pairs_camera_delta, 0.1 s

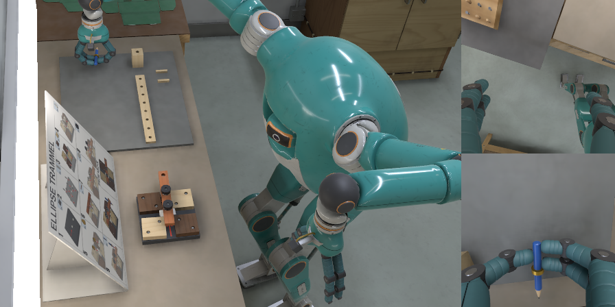R -416 -280 1995, -9 68 73, -99 1 -13, 7, tips 0 -13 130, 12 11 130, -12 11 130. L 170 229 1318, -9 68 73, -46 -68 57, 126, tips 0 75 145, 12 -74 147, -12 -74 147. Base. Camera 1339, 9 -68 -73

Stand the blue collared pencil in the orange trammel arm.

R: position x=+5 y=-21 z=-26 rotation rx=-5.2 ry=+0.7 rz=-0.2 grip=-4 thumb thumb_x=+0 thumb_y=+2 thumb_z=-1 index index_x=+0 index_y=-2 index_z=-2 middle middle_x=+0 middle_y=-1 middle_z=+0 | L: position x=+0 y=+0 z=+0 | base forward=+0 left=+0 turn_left=+0.0
